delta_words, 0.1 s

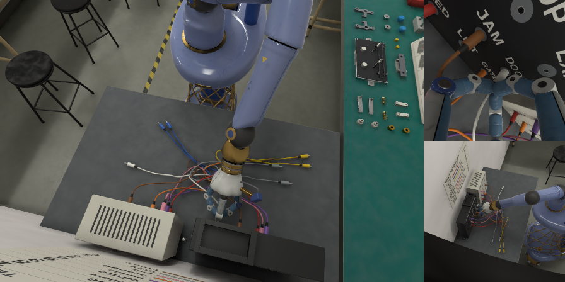R 34 700 71, -19 68 -71, -93 -36 -10, 0, tips 0 -8 133, 5 3 131, -7 6 134. Base. Camera 809, 2 92 39, 100 -2 0

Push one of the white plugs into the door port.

R left 1 near 2 tipaway 0t500496498i504502499m499498495 B500500500
